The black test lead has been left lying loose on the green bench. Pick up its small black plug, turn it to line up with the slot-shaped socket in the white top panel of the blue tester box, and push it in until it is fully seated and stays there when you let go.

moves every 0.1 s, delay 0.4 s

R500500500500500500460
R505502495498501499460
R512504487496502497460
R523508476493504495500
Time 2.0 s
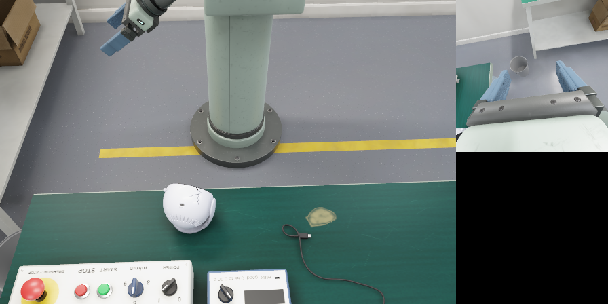C552 R430641446421562498495498600094e481612470

R533512465489507493500
R541515458486510490460
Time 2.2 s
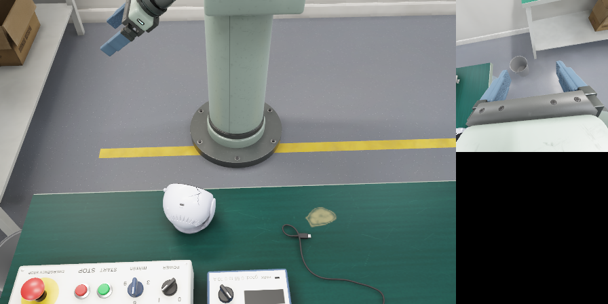C552 R430641445422562498496499600094e482612470

R543516455484512488460
R545517454483513486462
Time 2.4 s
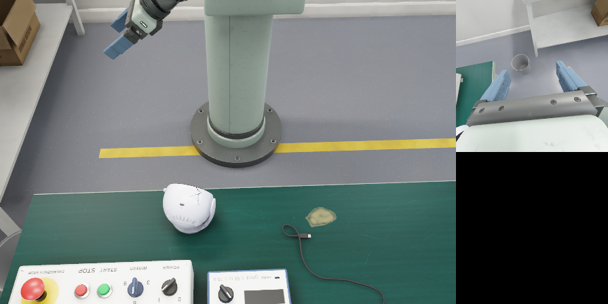C552 R433642442423564497498502600092e483611468

R545517454483515485500
R546518454483518483500
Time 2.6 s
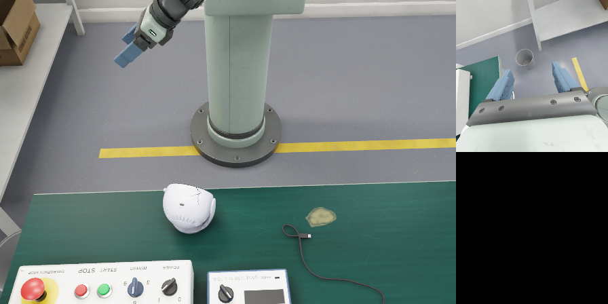C552 R441645434427568496504511599074e487612462

R547518453483520482500
R546518454483522481500
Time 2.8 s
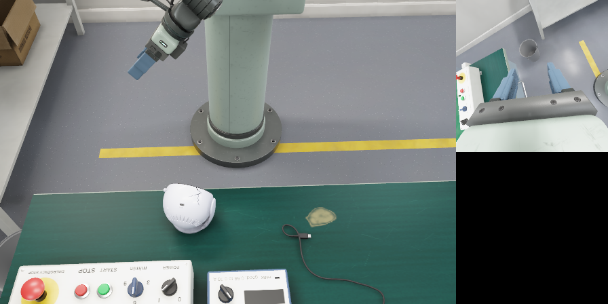C552 R451648424433574494515522596056e492612454

R547518454484525479500
R548518455485528477500
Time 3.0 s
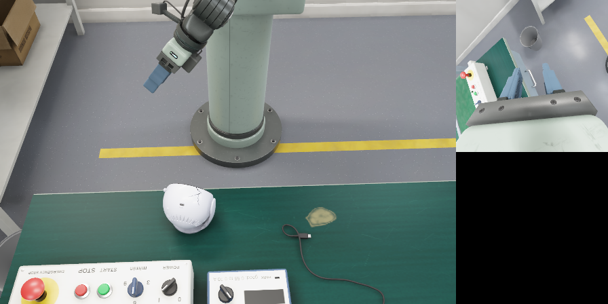C552 R463653412443582491534533588034e499611441

R549519454487531475500
R546518457490533474500
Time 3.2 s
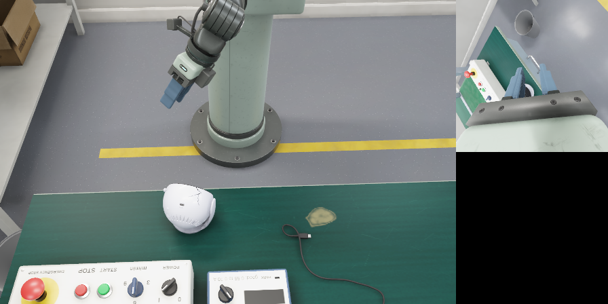C552 R471656404450586490547537580032e501611437

R545518458493535473500
R544517461496537472500
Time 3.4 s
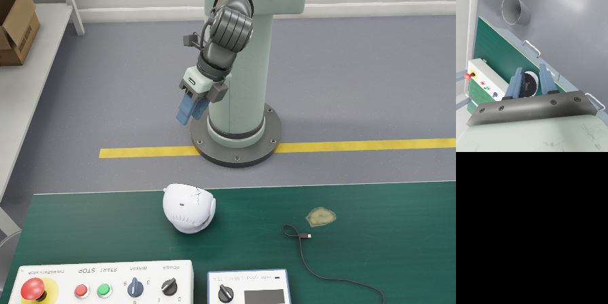C552 R481660394462592488567536565032e504612428

R542516464500537472500
R540516467504538473500
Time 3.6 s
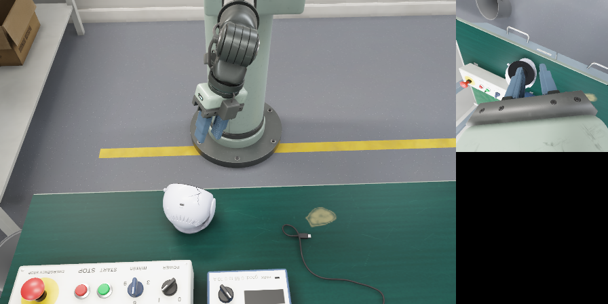C552 R492664385477596487586527544032e506613419

R537515469507538473500
R535515471511538473500
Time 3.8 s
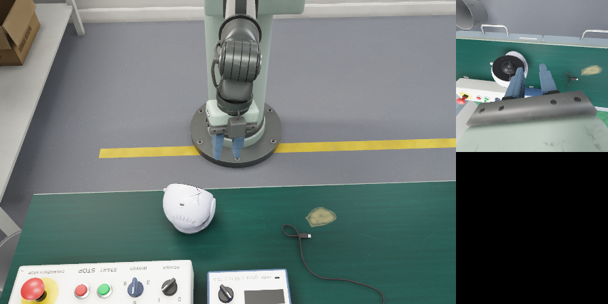C552 R502668376493599487598509518032e507614410

R533513474514536474500
R531513476518535474500
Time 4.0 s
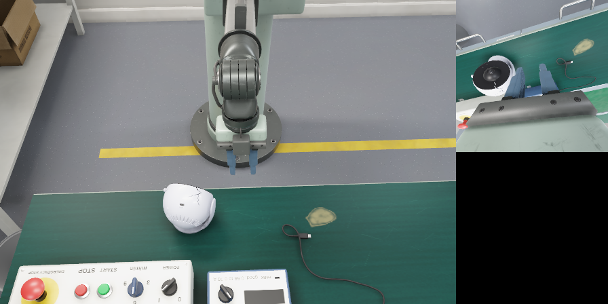C552 R513672367513598488597485483032e506619398

R529513478521535475500
R526513481524533476500
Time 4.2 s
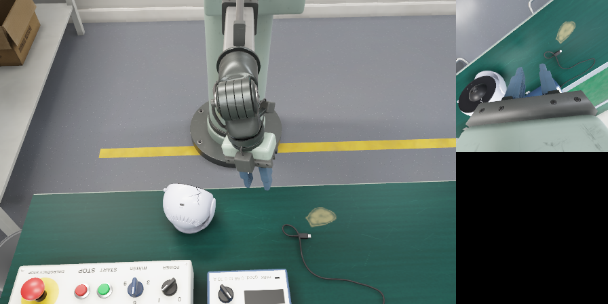C552 R519674362525596489589472463032e506621395

R524513484527531476500
R520512488527526479500
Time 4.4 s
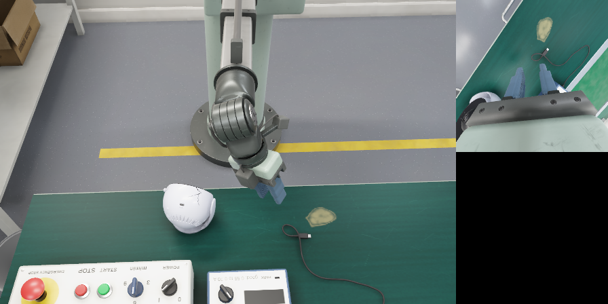C552 R528678355544589492563463432032e504629385

R517510491525522482500
R512509495518515487500
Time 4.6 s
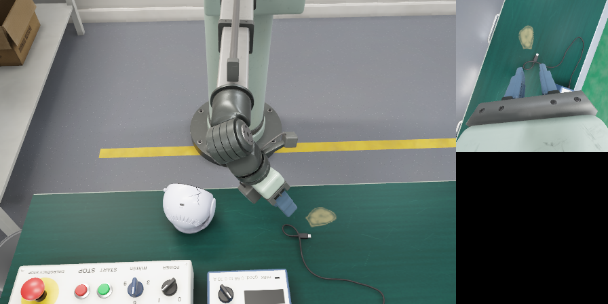C552 R533680352555583494544465417032e503632382

R507508498510508494500
R504507499504503498500
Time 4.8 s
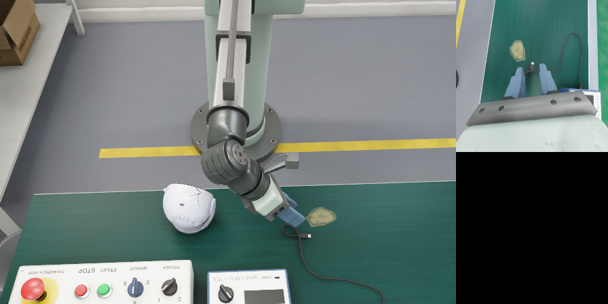C552 R537683349567574497519478404032e501639377

R503504500
R501502500
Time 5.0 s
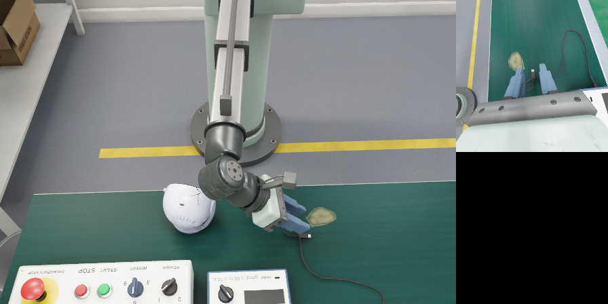C552 R541685347575566499503494400032e499646373

hold
hold
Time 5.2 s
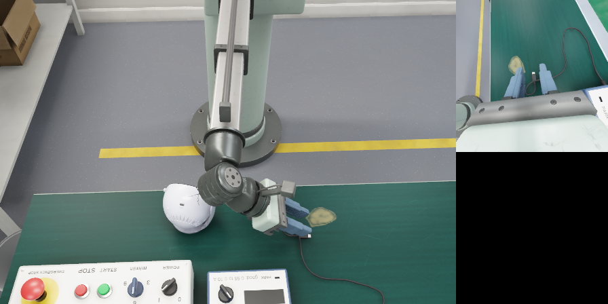C552 R542687347578563499498500400032e499650372

R500501500500500500490
R502505500
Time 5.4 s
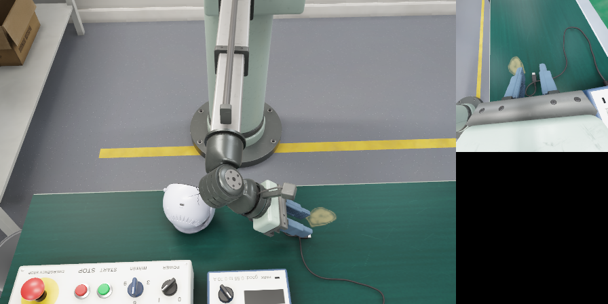C552 R543687347578563499498500400032e499650372

R505511500
R508519500499499500500
R509525500
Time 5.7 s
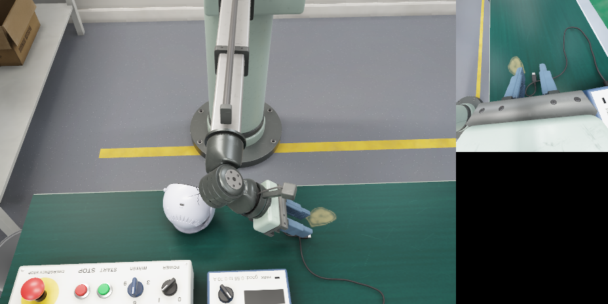C552 R543688347578563499498500400032e500651373

R508524501500499500500
R506517501
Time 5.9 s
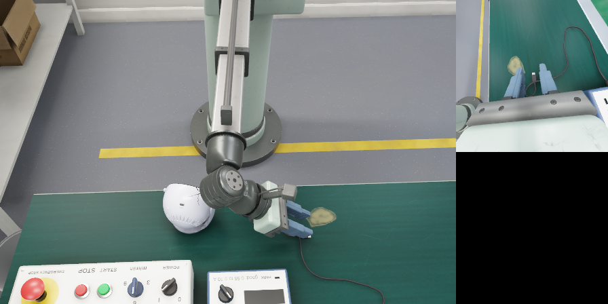C552 R544690347578563499498500400032e500652373

R504512501
R502507500
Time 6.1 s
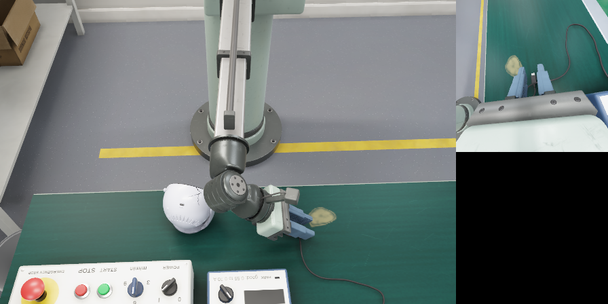C552 R545694347578563499499499400022e501655372

R501503500
hold
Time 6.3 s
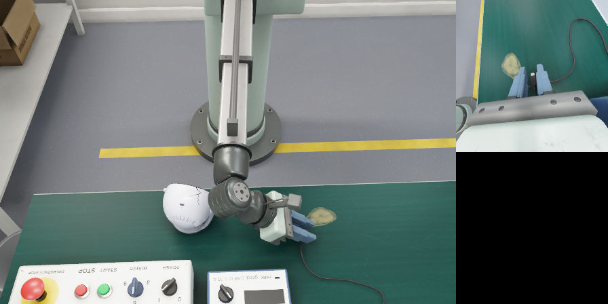C552 R547698347578563500500500400022e503659372

hold
R501501500500500501478
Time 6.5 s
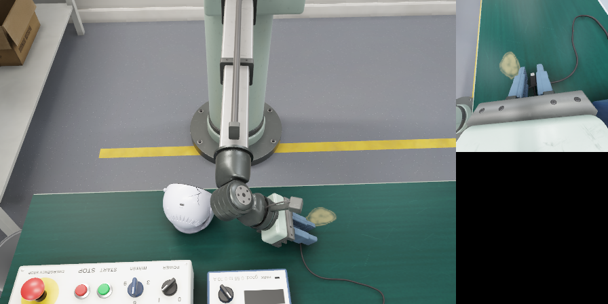C552 R547701347578563500500500400022e504662372

hold
R501500500500500500500
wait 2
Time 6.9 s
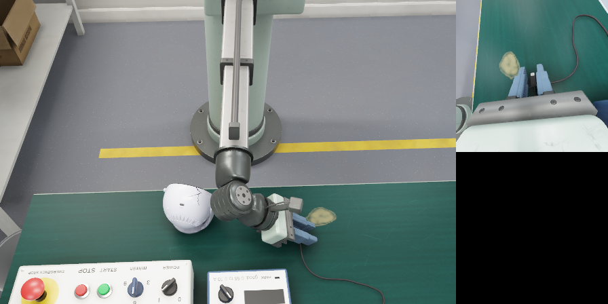C552 R547701347578563500500500400022e504662372

hold
hold
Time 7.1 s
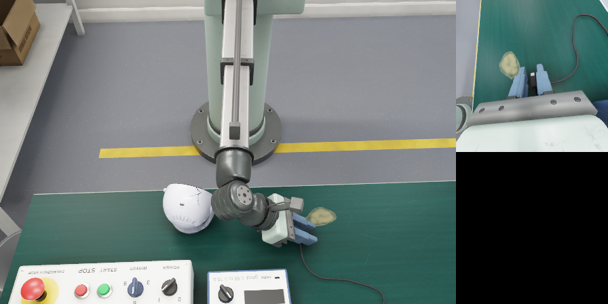C552 R548701347577563500500500400022e504662372

hold
R505499500
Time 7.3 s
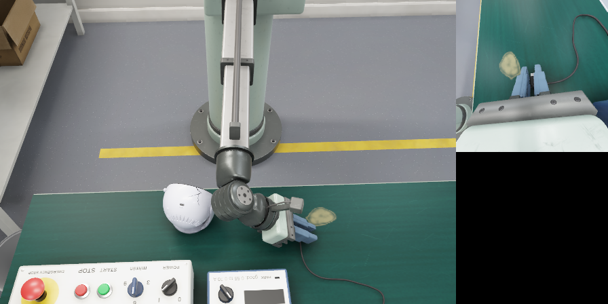C552 R548701347578563500500500400012e504662372

R511497500
R519497500
R524499500
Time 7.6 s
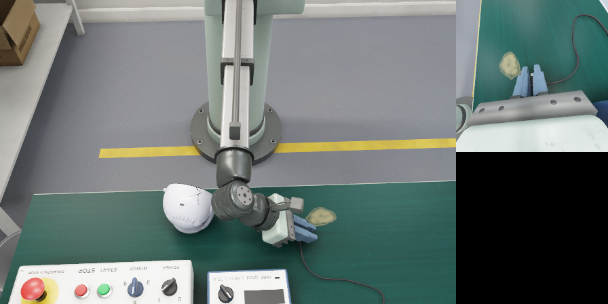C552 R548701347578563500500500400011e504662372

R521502500
R514503500
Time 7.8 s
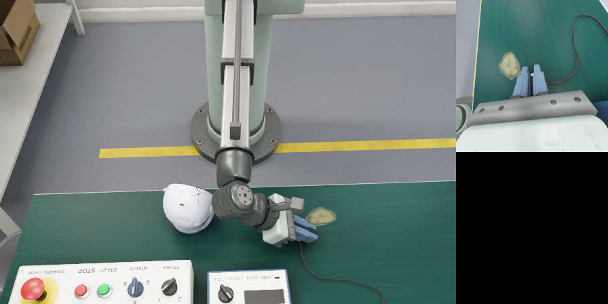C552 R548700347578563500500500400011e505662372

R508502500
hold
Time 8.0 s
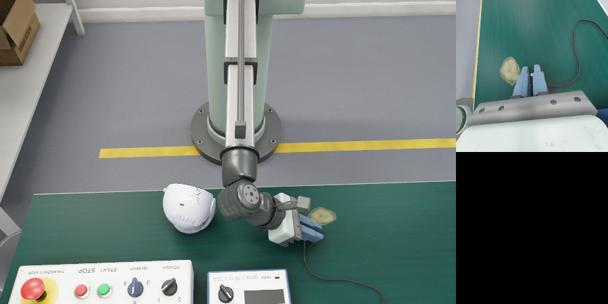C552 R552700347578563500500500400011e508661372

hold
hold
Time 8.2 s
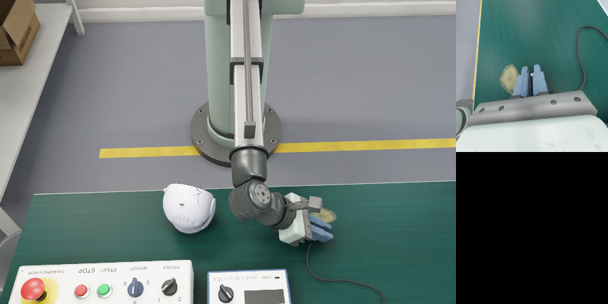C552 R558700347578563500500500400011e514662372

R500500500500500500514
hold
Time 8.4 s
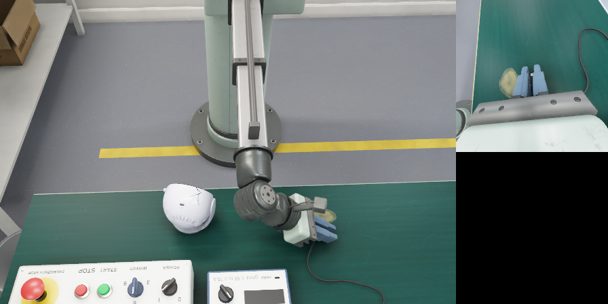C552 R559701347578563500500500400011e514662372

hold
hold
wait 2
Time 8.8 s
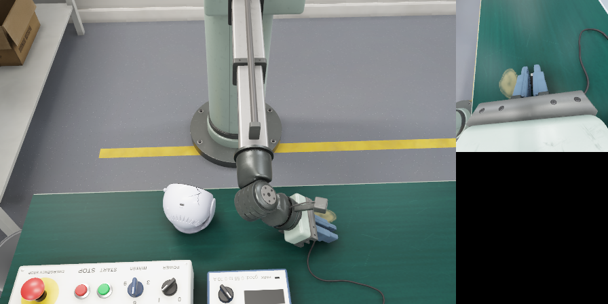C552 R559701347578563500500500400011e514662372

R495500500
R488499500
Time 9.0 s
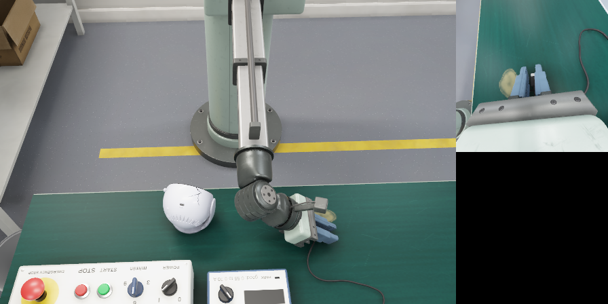C552 R559701347578563500500500400025e514662372

R486499500
R493500500
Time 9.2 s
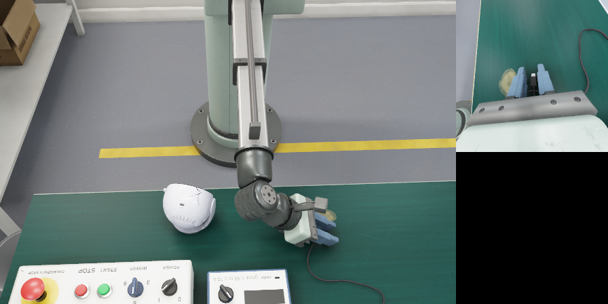C552 R559701347578563500500500400025e514662372

R497501500
R499501500
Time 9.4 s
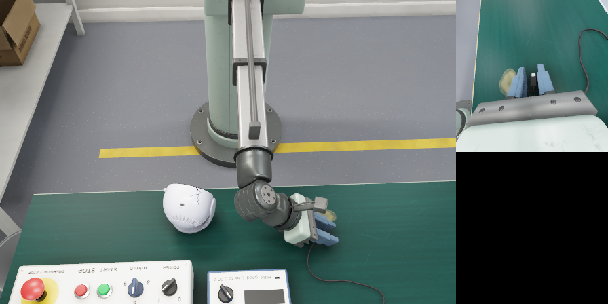C552 R558700347578563500500500400025e512662372

hold
hold
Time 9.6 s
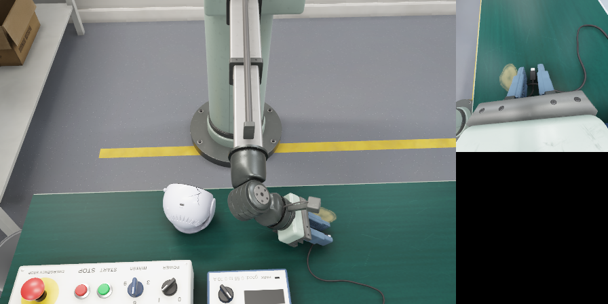C552 R555700347578563500500500400025e511662372

R499500499500507500475
R498500499500513500500
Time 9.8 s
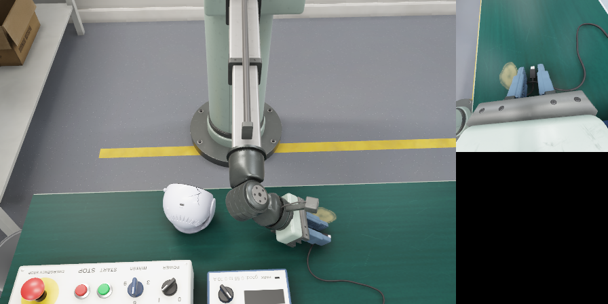C552 R555700347578563500500500400025e510662372

R498500501500510500500
hold
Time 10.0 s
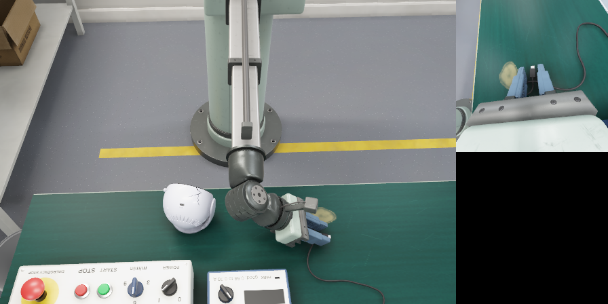C552 R555701347578563500500500400025e510662372

hold
hold
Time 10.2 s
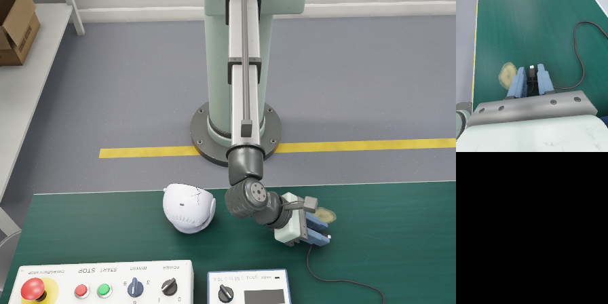C552 R554701347578563495493500400025e510662374

hold
hold
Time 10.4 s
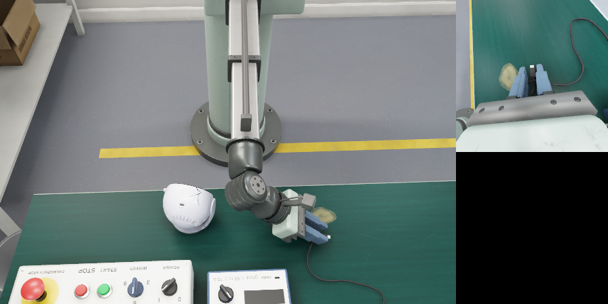C552 R554701347577563490487500401012e510662378

R499491499
R498480498498499501500
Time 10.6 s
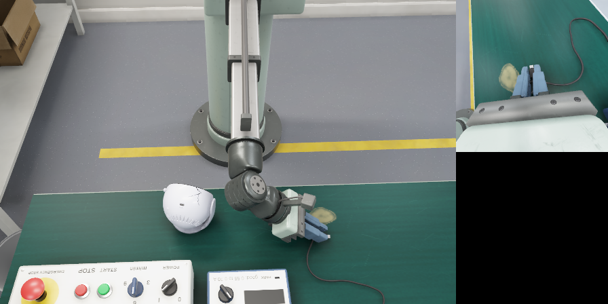C552 R554701347577563490487500401011e510662378

R493470494491495507500
R489464490482491513500
R485465487477488517500
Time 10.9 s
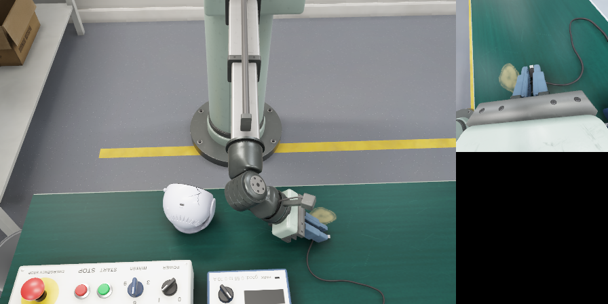C552 R554699347577563490487500401011e510661378

R484472485476486519500
R483479484477485520500
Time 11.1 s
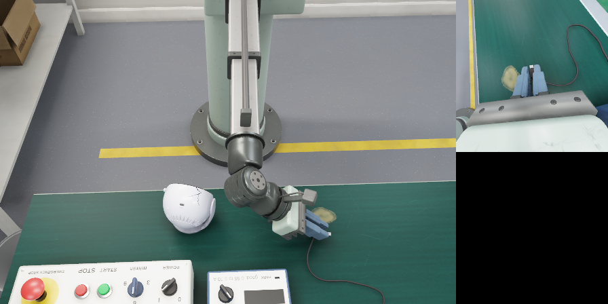C552 R553695347576564489489497401011e510658378

R483483484477483520500
R483486484478483521500
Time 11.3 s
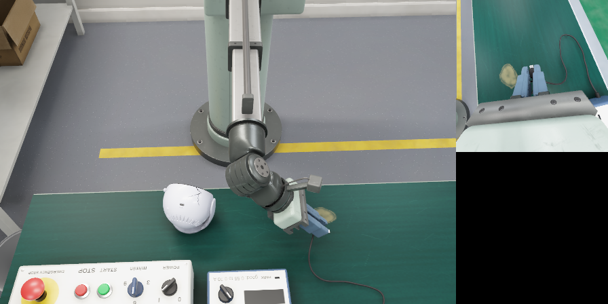C552 R549685343567572483501476403011e511644378

R483489484479483522500
R484491485481482522500
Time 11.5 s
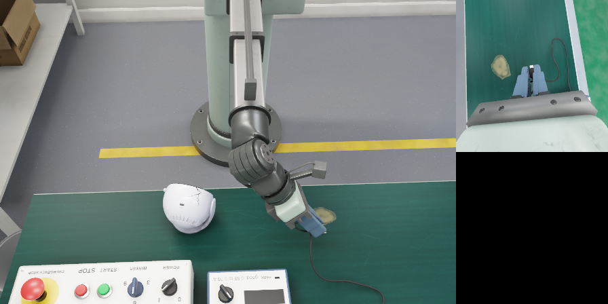C552 R547682341561576479512465407011e511640378

R484494485482481522500
R484496485482481523500
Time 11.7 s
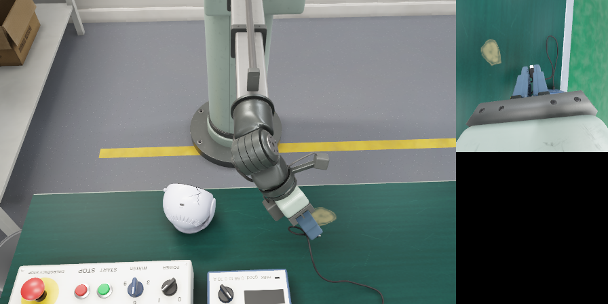C552 R543678337552581473530453417011e513634378

R484498486483481524500
R484500486484481525500
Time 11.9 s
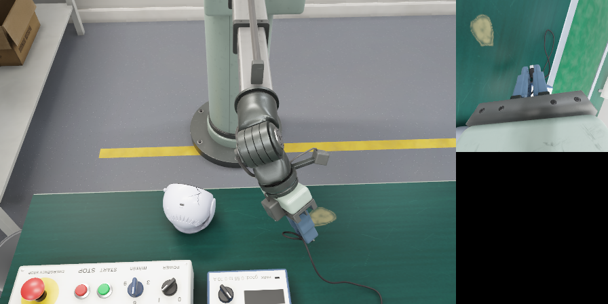C552 R538675333540584465552447433011e515629378

R485503486485481525500
R487506487486481525500
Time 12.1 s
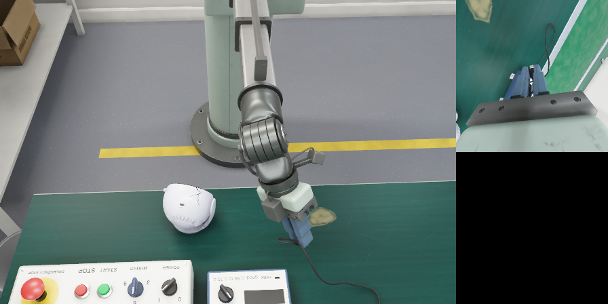C552 R536675331534585460566448445011e516628378

R488509488487481525500
R490512491489484523500
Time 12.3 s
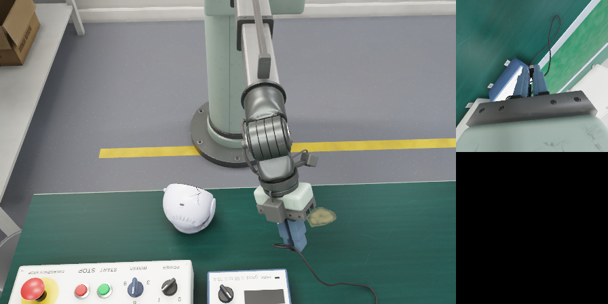C552 R532674327524585454581456462011e517627379

R492513493492487519500
R495512496496492511500
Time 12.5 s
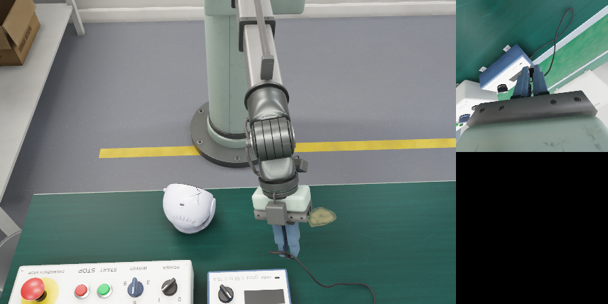C552 R529675324516583447593469479011e519628380

R497511498498497505500
R499506500
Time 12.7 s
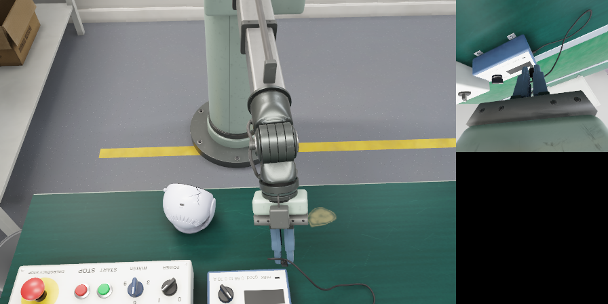C552 R526678322507580440599489497011e521633381

R500503500
R500501500
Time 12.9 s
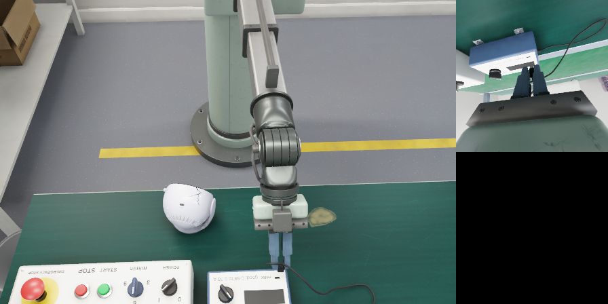C552 R525680321504578438600498503011e522635382

hold
hold
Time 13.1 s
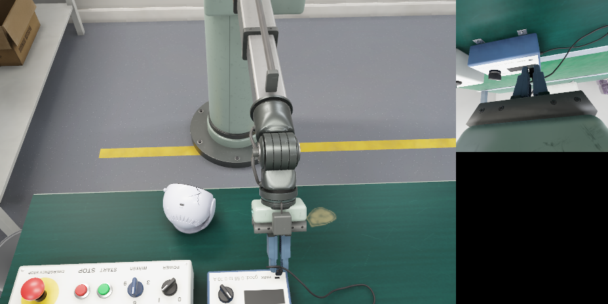C552 R525682320503577437600500505011e522638382

hold
hold
